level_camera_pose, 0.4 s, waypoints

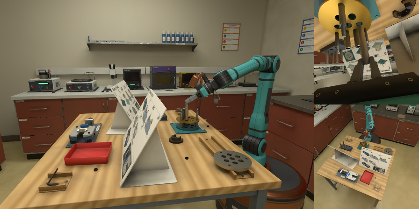R 177 233 1067, -80 57 17, -21 1 -98, 18. Base. Camera 1262, 0 23 97, 100 0 0
R544558517420557517479501402018 B500500500

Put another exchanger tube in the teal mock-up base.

R545564517420557517479501402009
